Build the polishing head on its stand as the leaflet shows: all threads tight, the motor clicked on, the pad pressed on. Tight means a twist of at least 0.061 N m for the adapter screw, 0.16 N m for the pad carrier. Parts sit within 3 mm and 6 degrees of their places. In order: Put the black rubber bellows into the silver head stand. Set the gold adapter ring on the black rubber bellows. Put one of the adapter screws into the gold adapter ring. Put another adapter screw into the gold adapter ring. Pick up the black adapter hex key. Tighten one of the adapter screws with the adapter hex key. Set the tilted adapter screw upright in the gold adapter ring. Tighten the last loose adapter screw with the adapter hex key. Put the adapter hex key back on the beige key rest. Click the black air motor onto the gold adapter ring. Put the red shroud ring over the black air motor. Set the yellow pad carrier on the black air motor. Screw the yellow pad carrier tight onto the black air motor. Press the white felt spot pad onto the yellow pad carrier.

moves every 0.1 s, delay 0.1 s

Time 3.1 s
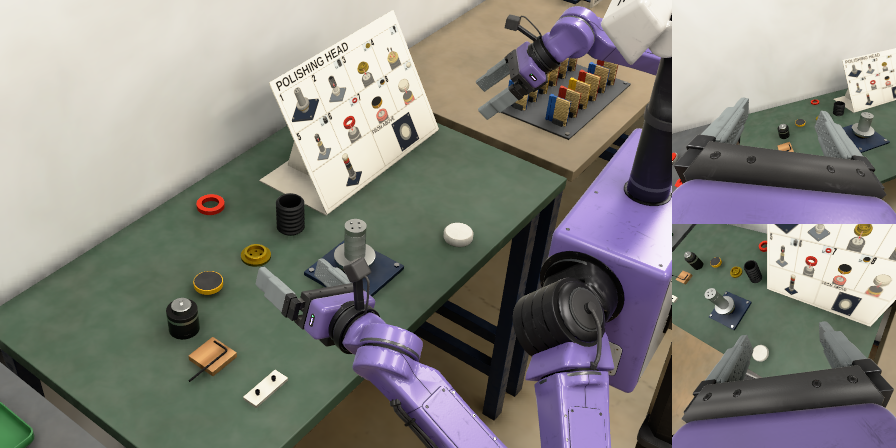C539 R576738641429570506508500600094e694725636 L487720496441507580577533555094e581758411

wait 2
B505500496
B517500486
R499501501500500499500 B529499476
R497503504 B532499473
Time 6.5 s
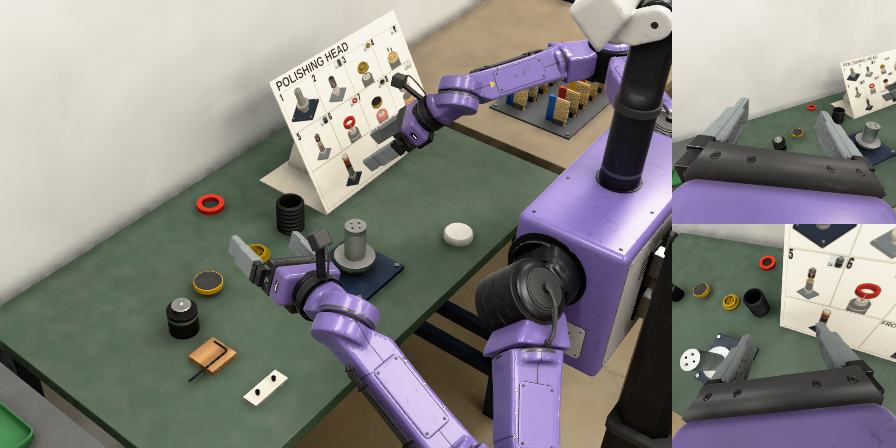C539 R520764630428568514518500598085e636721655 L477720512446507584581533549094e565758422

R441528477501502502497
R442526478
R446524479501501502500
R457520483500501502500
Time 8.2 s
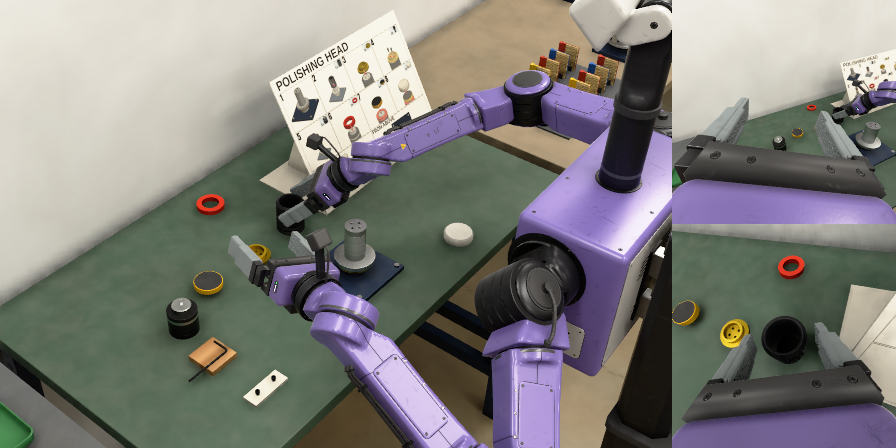C539 R480791620427566516521500598082e597737637 L477720512446507584581533549094e565758422

hold
hold
hold
hold
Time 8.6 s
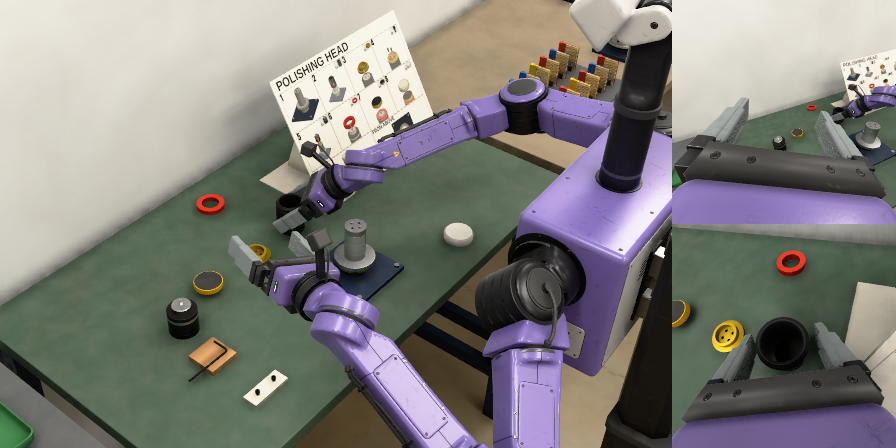C539 R478794621427566516521500598082e596738636 L477720512446507584581533549094e565758422

R500499500500500500475
hold
hold
R500500500
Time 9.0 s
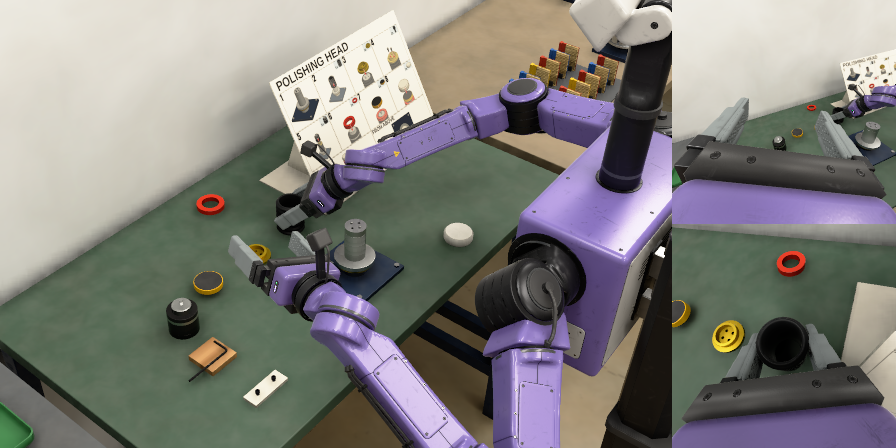C539 R478794621427566516521500598059e596738636 L477720512446507584581533549094e565758422

hold
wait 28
R501488499
R504476498500499500500
R514466493500496500500e515486515
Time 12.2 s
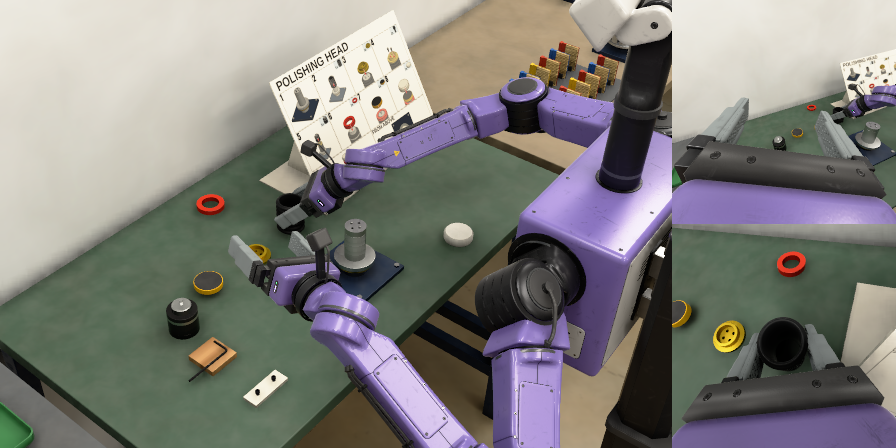C539 R478791620427566516521500598058e597736637 L477720512446507584581533549094e565758422

R526466488500493500500e523484521
R539468482500489500500e532483526
R548471478500486500500e540484528
R553473475500484500500e542485526
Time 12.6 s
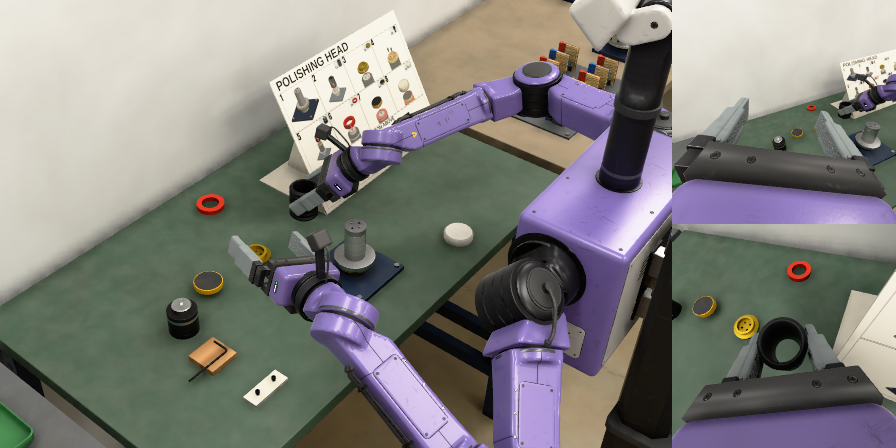C539 R489780615425566508510500599058e606731645 L477720512446507584581533549094e565758422

R555475473500484500500
R555475473500484500500
R555475473500484499500
R555475473499484499500
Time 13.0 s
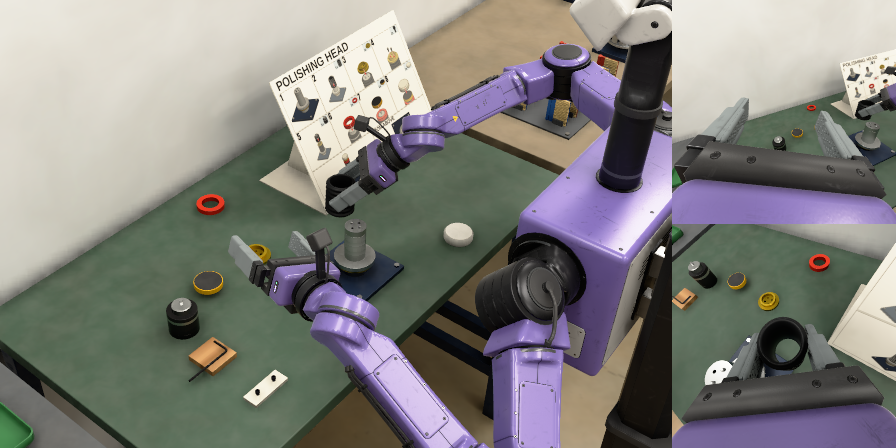C539 R508771607425566495492499600058e621726652 L477720512446507584581533549094e565758422

R555475473499484499500
R555476474499484499500
R553476475500484500500
R545480479500487500500
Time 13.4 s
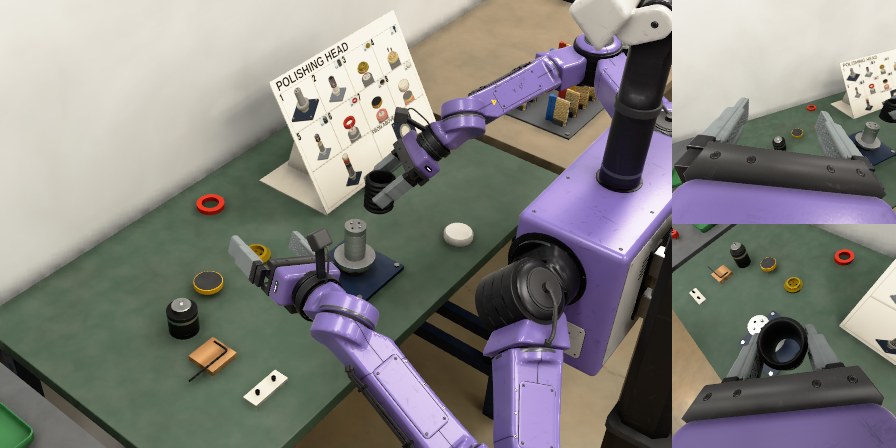C539 R526762598427566481474500597058e636721655 L477720512446507584581533549094e565758422

R534485483500490500500
R520491490500494499500
R509496495
hold
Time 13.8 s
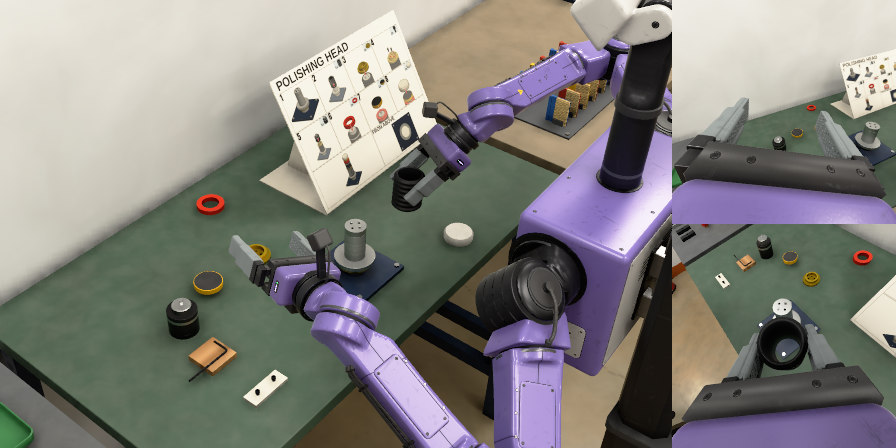C539 R535758594429566475466499594058e643719656 L477720512446507584581533549094e565758422

hold
hold
R489501496
R478502492
R464504487499499500500e458503495
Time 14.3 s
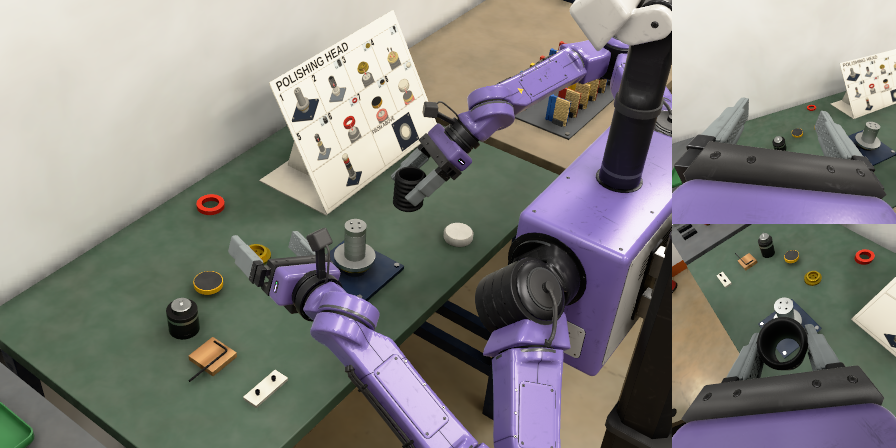C539 R535758593429566474466500594058e642719656 L477720512446507584581533549094e565758422

R457504485e454503493
R453504484e451505490
R455503484
R464505487
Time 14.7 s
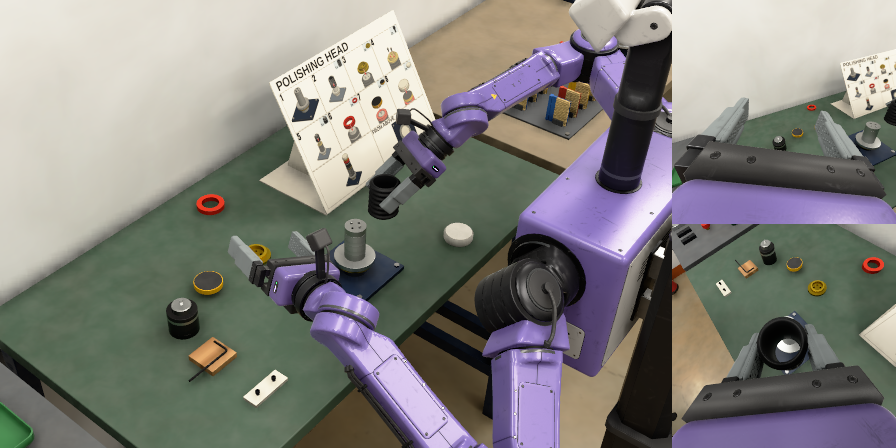C539 R521760589430566473465500594058e627720654 L477720512446507584581533549094e565758422

R474506491
R486508495
R494510498
R499511500500500500500
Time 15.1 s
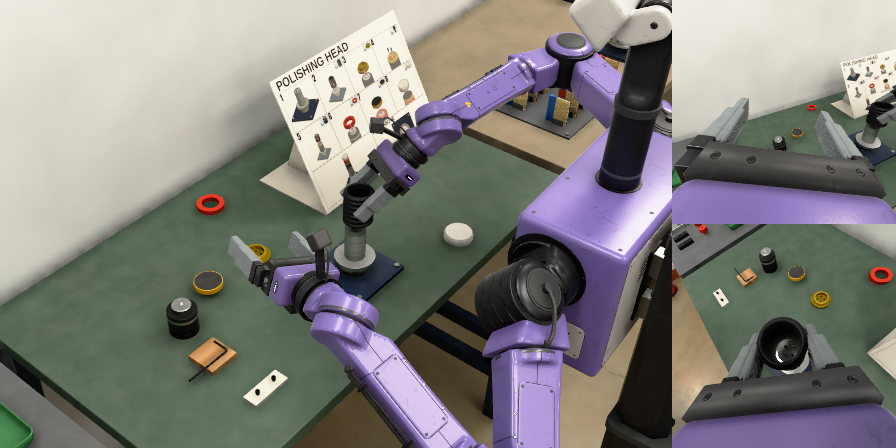C539 R511762585430566473465500594058e617721650 L477720512446507584581533549094e565758422

R500511500
R500511500
R500511500
R500508500
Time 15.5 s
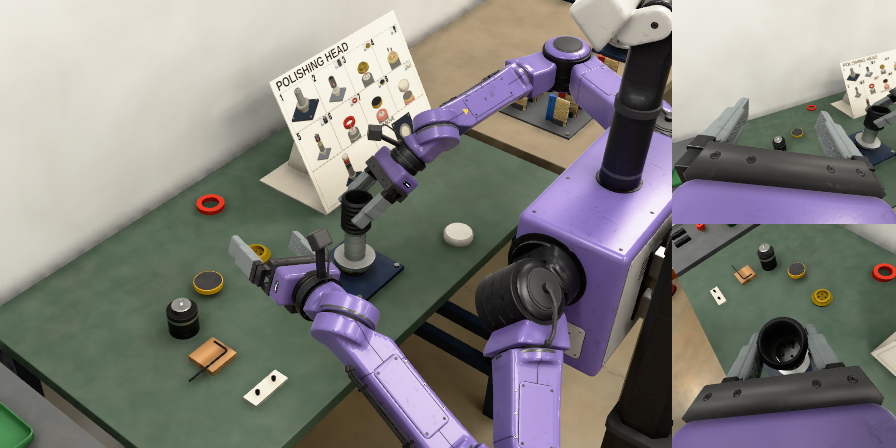C539 R511766585430566473465500594058e616723650 L477720512446507584581533549094e565758422

hold
hold
hold
R500507500
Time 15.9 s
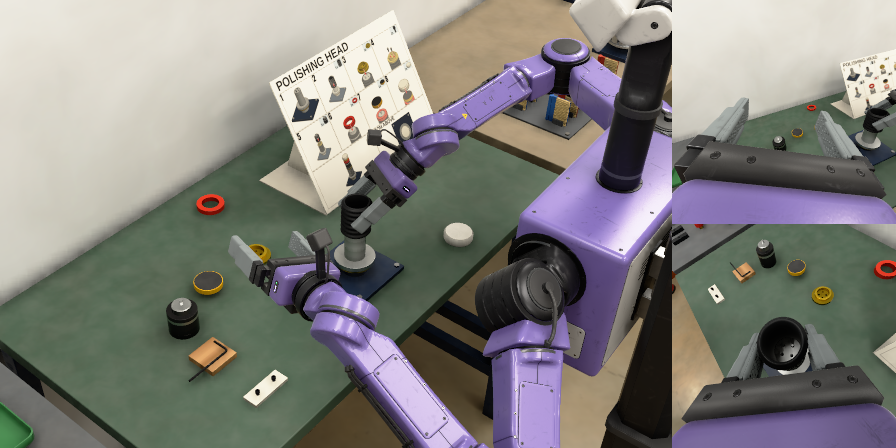C539 R511768585430566473465500594058e616724650 L477720512446507584581533549094e565758422

R500515500
R500523500
R500525500
R501525500
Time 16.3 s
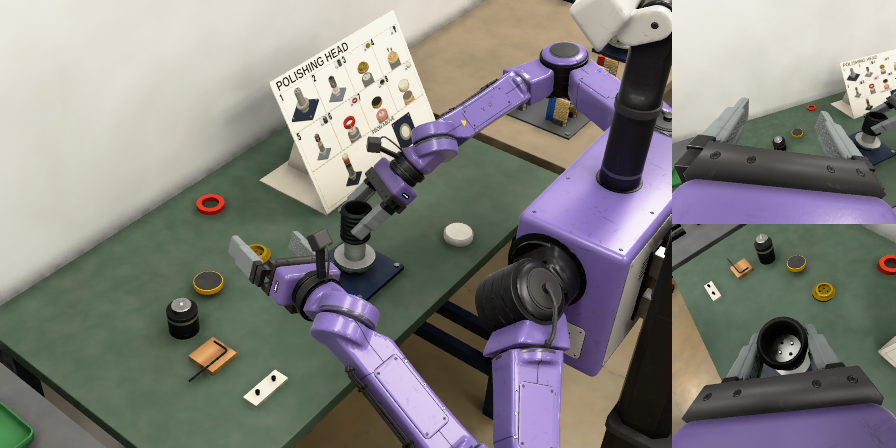C539 R511774585430566473465500594058e616727650 L477720512446507584581533549094e565758422

R501523500
R501519500
R500515500
R500513500
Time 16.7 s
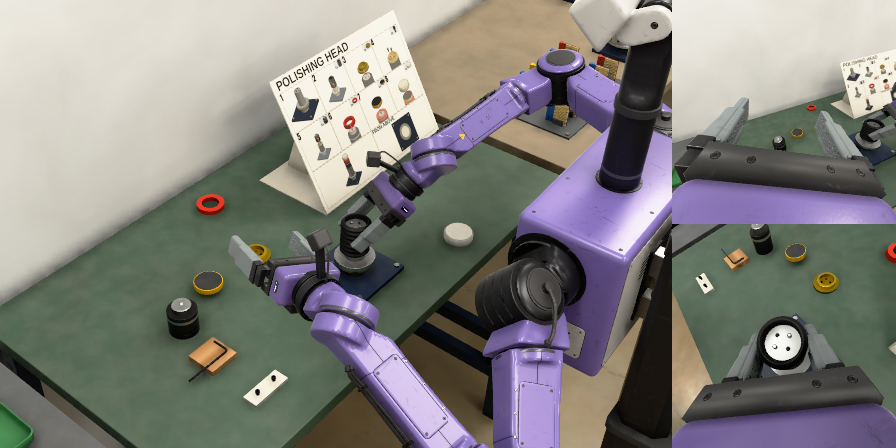C539 R511780585430566473465500594058e615730649 L477720512446507584581533549094e565758422

R500511500
R500508500
hold
hold
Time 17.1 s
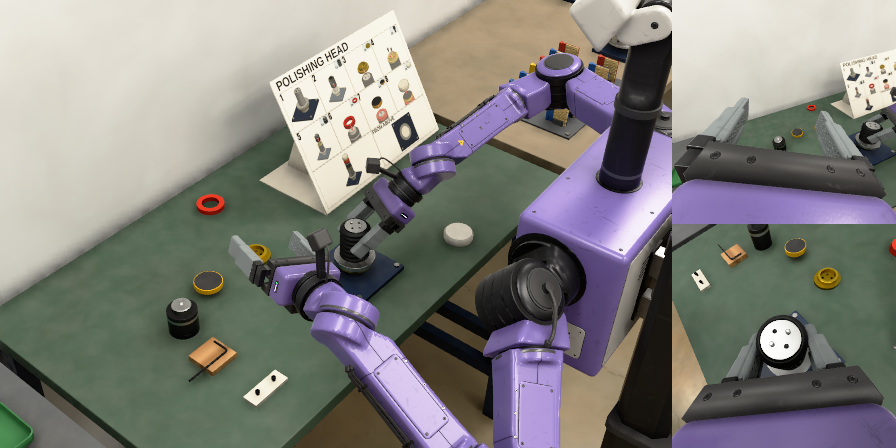C539 R511783585430566473465500594059e615732649 L477720512446507584581533549094e565758422

hold
R500500500500500500500
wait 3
R500500500500500500523
hold
